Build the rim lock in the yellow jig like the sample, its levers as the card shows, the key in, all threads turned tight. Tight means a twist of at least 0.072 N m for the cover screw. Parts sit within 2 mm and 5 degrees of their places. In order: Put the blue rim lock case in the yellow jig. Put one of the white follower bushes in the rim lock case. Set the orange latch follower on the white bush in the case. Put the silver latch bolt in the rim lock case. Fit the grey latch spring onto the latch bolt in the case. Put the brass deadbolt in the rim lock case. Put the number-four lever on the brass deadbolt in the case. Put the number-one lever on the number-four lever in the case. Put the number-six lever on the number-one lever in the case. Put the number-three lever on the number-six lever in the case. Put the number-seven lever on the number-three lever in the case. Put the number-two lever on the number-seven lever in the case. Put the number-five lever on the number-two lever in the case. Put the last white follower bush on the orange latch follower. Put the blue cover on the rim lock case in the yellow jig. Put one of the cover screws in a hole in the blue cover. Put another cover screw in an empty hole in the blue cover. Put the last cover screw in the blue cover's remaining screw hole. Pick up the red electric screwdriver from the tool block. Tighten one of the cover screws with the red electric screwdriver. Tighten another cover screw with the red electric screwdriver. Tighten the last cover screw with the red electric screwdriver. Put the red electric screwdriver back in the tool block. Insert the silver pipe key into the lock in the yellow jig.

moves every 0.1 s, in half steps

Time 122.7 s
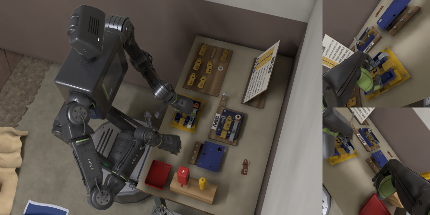C562 R480915421500600500600500509000t521544580i518547624m506544574r490540566l478539560e415868354 L497932471503598520406496535011t517471607i518434607m506455563r490457556l478458551e444911535

L498508501501500504500
L500508503501500504500
hold
L498500501t500496498i500504499
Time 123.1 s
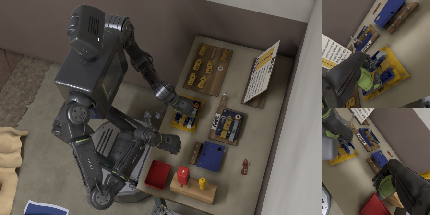C562 R480915421500600500600500509000t521544580i518547624m506544574r490540566l478539560e415868354 L497933471501598521407493535004t518466605i519439605m506455563r490457556l478458551e444911534

Lt501497499
Lt500504502i499498502m500502512r500503511l501503509
Lt500503501i500500501m500502510r500503509l501503508
Lt500499500i501504500m500501505r500501505l501501504
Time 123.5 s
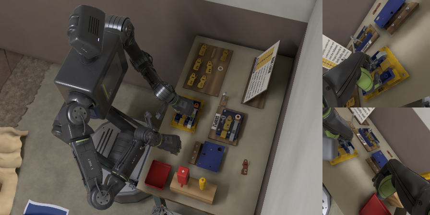C562 R480915421500600500600500509000t521544580i518547624m506544574r490540566l478539560e415868354 L497933471501598521407493535003t518467605i518439607m506457571r490460563l479461557e444911534

Li501505499r500500498
Lt500501500i500499500m500500499r500500499
Lt499508501i498491501m500500502r500500502l500500502
Lt499512503i498487501r500501503l500500502
